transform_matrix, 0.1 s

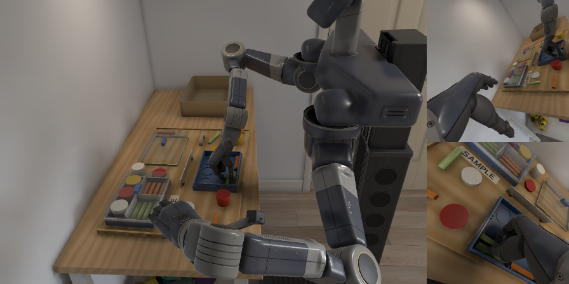R 364 -37 37, -35 1 -94, 94 -2 -35, 2, tips 15 35 125, 16 60 127, 6 43 75, -10 40 66, -22 39 60. L 403 438 248, 26 -31 -91, -59 70 -41, 96, tips 15 12 123, 21 -106 124, 4 -106 125, -13 -107 122, -28 -104 102. Base. Camera 230 926 788, 15 -84 -52, -99 -14 -6
right matrix: 0.019 0.937 -0.349 0.364 1.000 -0.016 0.011 -0.037 0.005 -0.349 -0.937 0.037; gripper: 0.002; thumb: 0.015 0.035 0.125; index: 0.016 0.060 0.127; middle: 0.006 0.043 0.075; ring: -0.010 0.040 0.066; little: -0.022 0.039 0.060
left matrix: -0.766 -0.589 0.259 0.403 -0.643 0.699 -0.313 0.438 0.003 -0.407 -0.914 0.248; gripper: 0.096; thumb: 0.015 0.012 0.123; index: 0.021 -0.106 0.124; middle: 0.004 -0.106 0.125; ring: -0.013 -0.107 0.122; little: -0.028 -0.104 0.102
base: 0.000 0.000 0.000

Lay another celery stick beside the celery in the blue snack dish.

right gripper: 0.000; thumb: 0.015 0.041 0.122; index: 0.017 0.053 0.124; middle: 0.006 0.043 0.073; ring: -0.010 0.040 0.065; little: -0.021 0.038 0.059
left matrix: -0.766 -0.589 0.259 0.403 -0.643 0.699 -0.313 0.438 0.003 -0.406 -0.914 0.248
